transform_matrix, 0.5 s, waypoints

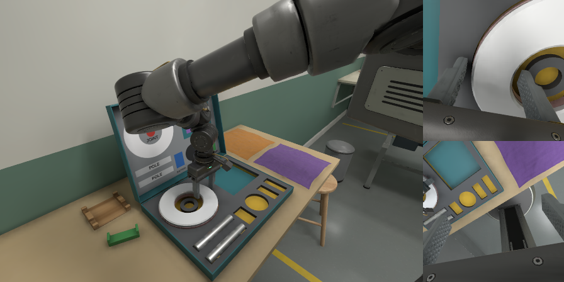R 456 36 460, 0 0 -100, 0 -100 0, 110. L 429 339 47, 0 0 -100, -36 93 0, 62. Base. Camera -101 573 546, 80 -39 -47, -43 -90 2
right matrix: 1.000 0.000 -0.001 0.456 0.000 -1.000 -0.001 0.036 -0.001 0.001 -1.000 0.460; gripper: 0.110
left matrix: -0.933 -0.360 0.000 0.429 -0.360 0.933 0.002 0.339 -0.001 0.002 -1.000 0.047; gripper: 0.062
base: 0.000 0.000 0.000

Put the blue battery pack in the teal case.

right matrix: 1.000 0.000 0.000 0.455 0.000 -1.000 0.000 0.036 0.000 0.000 -1.000 0.460
left matrix: -0.901 -0.434 -0.002 0.382 -0.434 0.901 -0.001 0.379 0.002 0.000 -1.000 0.090; gripper: 0.065
